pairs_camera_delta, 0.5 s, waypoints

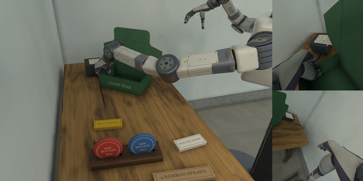R 364 -415 1346, -14 80 58, -82 -42 39, 96, tips 15 -12 123, 21 106 124, 4 106 125, -13 107 122, -28 104 102. L -172 -103 1253, 15 68 72, 88 24 -40, 4, tips 16 -37 124, 21 -56 125, 4 -56 125, -13 -55 122, -28 -54 109. Base. Camera 607, 0 -86 -51

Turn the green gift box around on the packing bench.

R: position x=+0 y=+0 z=+0 thumb thumb_x=+0 thumb_y=+0 thumb_z=+0 index index_x=+0 index_y=+0 index_z=+0 middle middle_x=+0 middle_y=+0 middle_z=+0 ring ring_x=+0 ring_y=+0 ring_z=+0 little little_x=+0 little_y=+0 little_z=+0 | L: position x=-5 y=+16 z=-28 rotation rx=-0.1 ry=-14.4 rz=-8.4 grip=-4 thumb thumb_x=+3 thumb_y=-26 thumb_z=-11 index index_x=-1 index_y=+12 index_z=-5 middle middle_x=+0 middle_y=+5 middle_z=-2 ring ring_x=+0 ring_y=+3 ring_z=-1 little little_x=+1 little_y=+1 little_z=-1 | base forward=+0 left=+0 turn_left=+0.0
